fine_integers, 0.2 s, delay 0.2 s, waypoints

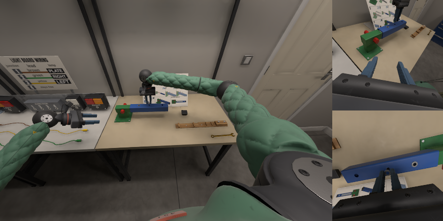R 826 -174 156, 0 1 -100, 32 95 0, 17. L 751 183 180, 23 -82 -52, -96 -26 0, 55. Camera 143 -30 676, 69 -29 -66, -39 -92 1
82617,-17430,15591,-5122,-30946,-77,1655,75139,18332,18030,18466,-14085,10324,5478

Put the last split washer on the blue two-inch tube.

82712,-17188,14649,-5143,-31018,-113,39,75076,18321,18093,18637,-13993,10354,5478
